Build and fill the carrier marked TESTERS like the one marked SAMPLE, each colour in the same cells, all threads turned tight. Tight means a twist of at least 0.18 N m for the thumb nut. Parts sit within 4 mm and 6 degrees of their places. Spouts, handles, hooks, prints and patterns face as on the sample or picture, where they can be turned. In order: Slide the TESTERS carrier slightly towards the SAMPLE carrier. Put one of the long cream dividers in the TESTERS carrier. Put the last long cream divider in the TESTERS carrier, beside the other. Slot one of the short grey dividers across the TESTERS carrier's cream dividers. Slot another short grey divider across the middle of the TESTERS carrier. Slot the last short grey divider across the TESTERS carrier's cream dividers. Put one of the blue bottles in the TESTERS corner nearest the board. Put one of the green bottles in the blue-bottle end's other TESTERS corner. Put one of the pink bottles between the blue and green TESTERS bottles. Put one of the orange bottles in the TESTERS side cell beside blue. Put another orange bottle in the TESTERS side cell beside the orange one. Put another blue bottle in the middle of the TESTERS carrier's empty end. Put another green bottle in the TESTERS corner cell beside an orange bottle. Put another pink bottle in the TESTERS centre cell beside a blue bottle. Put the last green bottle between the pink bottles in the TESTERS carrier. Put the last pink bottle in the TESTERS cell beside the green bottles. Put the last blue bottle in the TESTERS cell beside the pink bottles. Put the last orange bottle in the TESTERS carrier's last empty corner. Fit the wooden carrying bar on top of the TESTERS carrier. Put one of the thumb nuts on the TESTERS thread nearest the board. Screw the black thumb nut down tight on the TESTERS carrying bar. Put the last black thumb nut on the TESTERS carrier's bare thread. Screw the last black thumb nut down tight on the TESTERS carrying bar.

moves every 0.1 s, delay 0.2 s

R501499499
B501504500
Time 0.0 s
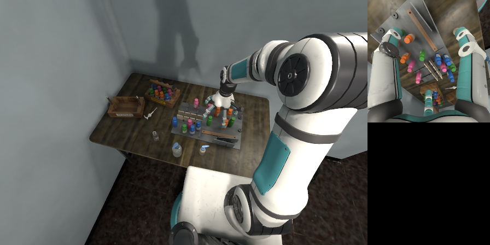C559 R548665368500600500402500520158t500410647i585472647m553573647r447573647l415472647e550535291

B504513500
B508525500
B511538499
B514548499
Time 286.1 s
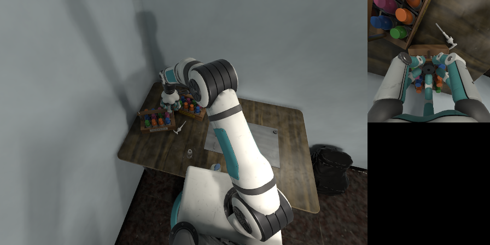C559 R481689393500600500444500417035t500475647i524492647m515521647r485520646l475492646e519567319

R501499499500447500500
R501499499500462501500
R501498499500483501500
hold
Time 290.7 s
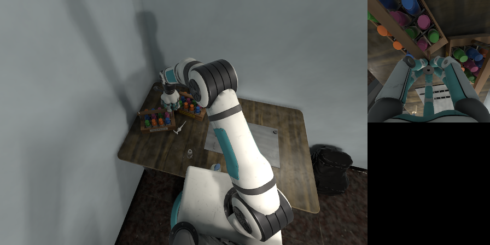C559 R481690394500600500600500493020t500483647i516495646m511514646r489515646l482494646e519567319

R502500498500555500500
R502500498500546500500
R502500498500526500500
hold
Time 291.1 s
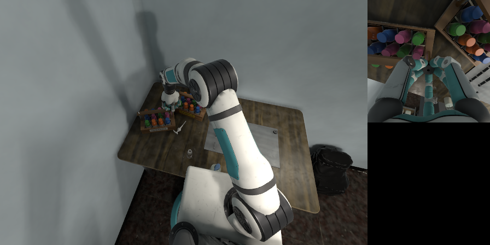C559 R481690394500600500568500427020t500483647i516495646m510514646r489515646l482494646e519567319

hold
Rt500512494i485503492m489489492r508486492l513506493
Rt500505498i494501497m495495497r503494497l506503497
Rt500499500i501500500m500501500r500501500l500499500
hold
Rm500501500r500501500l500500499
R501501498t500500499i500500499m500501500r499500500l499500500
Rt500498500i502499500m501502500r498502500l498500500
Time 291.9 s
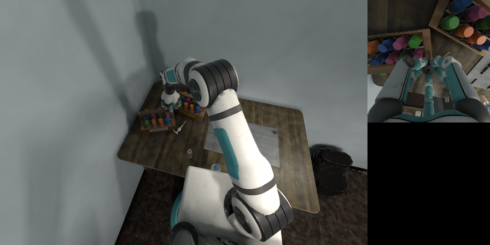C559 R481690394500600500562500422024t500481647i518494647m511515647r488517646l480493646e519567319

R501500498t500493500i506498500m503505500r496505500l494498500
Rt500493500i507497500m503505500l494499500
Ri505498500r498503500l496499500
Rt500499499l499500500
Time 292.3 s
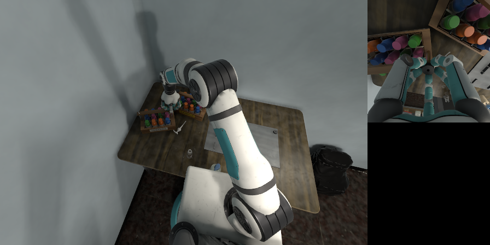C559 R481690393500600500562500422033t500475647i522493646m514519646r485520646l476492646e519567319

R501497499m501500500l501501500
R501496499500499500500t500501500
R501497499500482500500
R500498499500461500500
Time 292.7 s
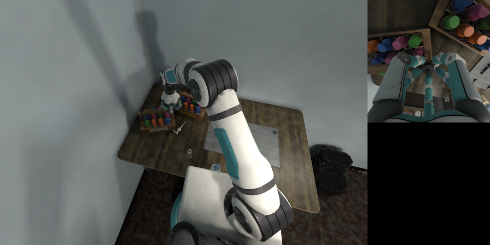C559 R481690393500600500563500422036t500474646i525492646m515520647r485521646l475492646e519567319

R500498499500449500500
R501498499500446500500
R501499499500446500500
R501499499500446500500
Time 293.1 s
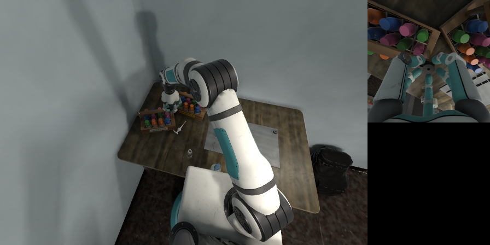C559 R481689393500600500598500478036t500474647i525492646m515520647r485521646l475492646e519567319

R501499499500446500500
R501499499500446500500
R501499499500446500500
R500499499500446500500
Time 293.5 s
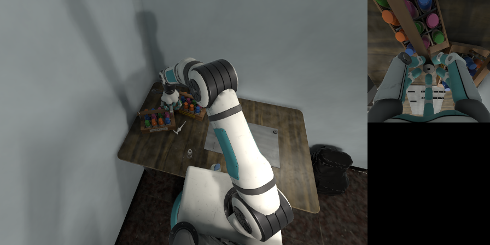C559 R481689393501600500584500555036t500474647i525492646m515520647r485521646l475492646e519567319

R500498499500446501500
R501498499500446501500
R502499499500447500500
R501499498500447500500
